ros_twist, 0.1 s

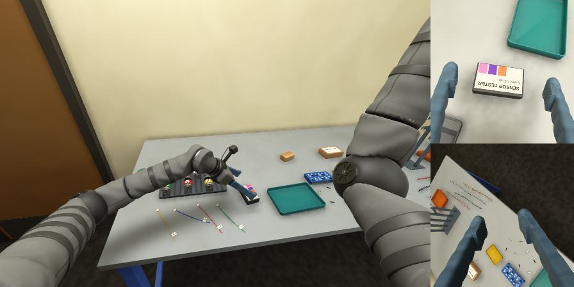R 579 -406 485, 17 -63 -75, -89 24 -40, 45. L 636 66 83, 43 -59 -68, -81 -58 0, 118. Camera 106 26 599, 81 25 -53, 30 -96 0

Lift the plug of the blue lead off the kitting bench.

right_twist: {linear: {x: 0.169, y: 0.357, z: -0.071}, angular: {x: -0.52, y: -0.29, z: 0.02}}
right_gripper: {position: 0.045}
left_twist: {linear: {x: 0.000, y: 0.000, z: 0.000}, angular: {x: 0.00, y: 0.00, z: 0.00}}
left_gripper: {position: 0.118}
